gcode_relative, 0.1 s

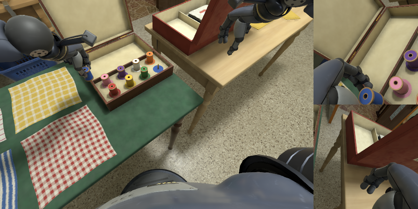R 470 -320 1013, 0 0 -100, 100 -9 0, 44, tips 15 17 124, 24 76 125, 6 76 125, -10 40 66, -22 39 60. L 531 154 939, 0 0 -100, -100 5 0, 25, tips 15 -27 124, 23 -66 125, 6 -67 125, -10 -42 56, -22 -42 51. Base. Head -12 58. Camera 118 -14 1303, 52 -11 -85, -21 -98 0

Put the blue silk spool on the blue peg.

T1 G91 G1 X0.0 Y0.0 Z0.0 A0.0 B0.0 C0.0 S43.7
T2 G91 G1 X5.4 Y-22.7 Z0.2 A-0.4 B0.0 C-2.2 S9.4
T2 M100 (thumb) 0.0 -2.0 -1.0
T2 M100 (middle) -0.1 1.6 -0.6
